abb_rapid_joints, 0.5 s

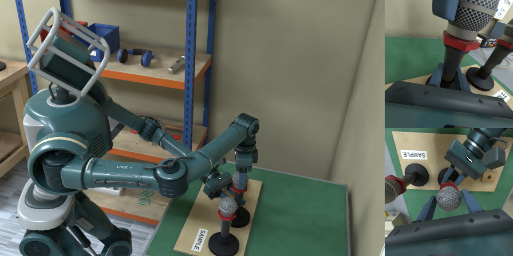R joints 92 18 -81 60 -93 99 -131, 586 -124 181, 0 1 -100, 12 99 1, 62. L joints 50 12 -68 77 -144 16 14, 589 -127 76, 58 -78 -24, -80 -60 0, 28. Torso joints 372. Base. Camera 300 -1162 1016, 10 85 -52, 99 -10 3
T_ROB_R: MoveAbsJ [92.3,18.0,-80.8,59.6,-93.1,99.3,-131.4], vmax, fine, tool0;
T_ROB_R: g_MoveTo 62.4;
T_ROB_L: MoveAbsJ [50.1,12.2,-67.8,77.2,-143.7,15.5,13.6], vmax, fine, tool0;
T_ROB_L: g_MoveTo 28.3;
Set_torso [371.8];
Set_base [0.0,0.0,0.0];

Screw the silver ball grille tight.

T_ROB_R: MoveAbsJ [92.4,18.1,-81.1,59.4,-92.7,99.0,-157.8], vmax, fine, tool0;
T_ROB_R: g_MoveTo 48.2;
T_ROB_L: MoveAbsJ [50.3,12.2,-68.0,77.0,-143.4,15.4,13.6], vmax, fine, tool0;
T_ROB_L: g_MoveTo 16.2;
Set_base [-0.1,-0.1,0.0];
